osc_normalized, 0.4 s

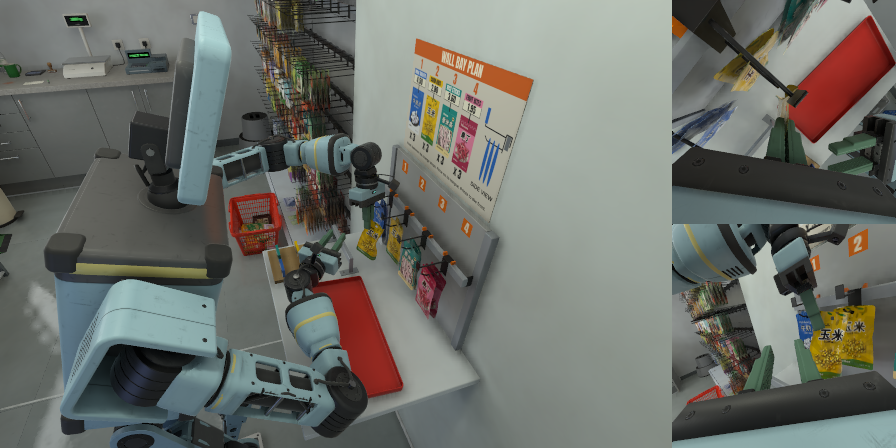R 449 166 1020, 70 70 11, 71 -71 1, 30. L 555 180 1030, -1 -25 -97, -87 -47 13, 2. Base. Camera 207 -622 1674, 24 77 -59, 96 -29 0

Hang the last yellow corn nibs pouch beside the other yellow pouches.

[0.000, 0.000, 0.000, 0.000, 0.000, 0.000, 0.46, 0.076, -0.072, 0.071, -0.028, 0.068, -0.182, 1.00, 0.000, 0.000, 0.000]
